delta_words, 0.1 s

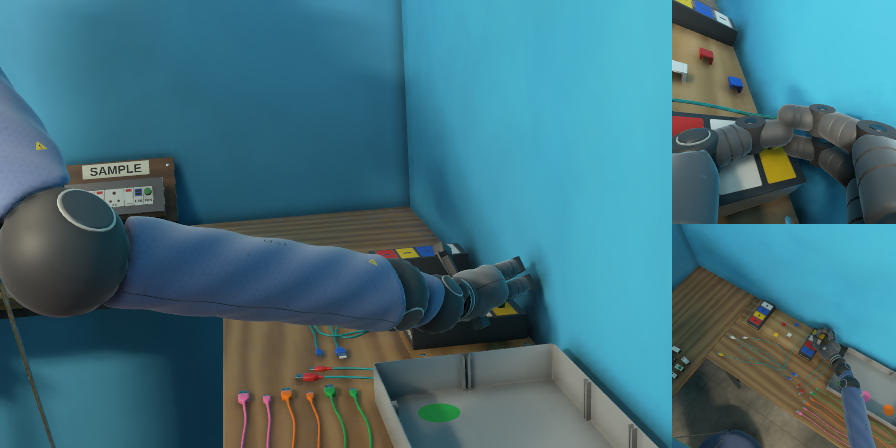R 225 457 1352, 46 23 86, 82 -49 -31, 0, tips 0 -4 157, 15 4 160, -15 10 162. Base. Camera 537, -2 24 97, 100 6 0

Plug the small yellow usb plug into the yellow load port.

R left 5 down 15 near 2 tipleft 1t500509493i500490494m500485492 B500500500
